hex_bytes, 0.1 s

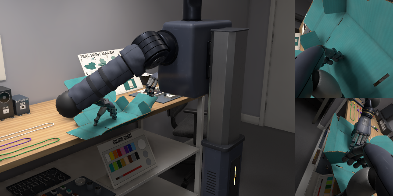R 53 449 1615, -12 99 -10, -77 -16 -62, 78, tips 15 -3 125, 21 90 126, 4 90 125, -12 90 121, -28 94 107. L -207 544 1479, -17 97 19, -69 2 -73, 96, tips 15 13 122, 21 -104 124, 5 -107 125, -13 -107 122, -28 -103 103. Base. Camera 1418, 0 28 96, 100 1 0

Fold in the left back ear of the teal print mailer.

7368C27C689E7E073156B8008698107F37938008007C8800800800800800800800800800800800800800122800800800800800800800800800800800800800800800800800800
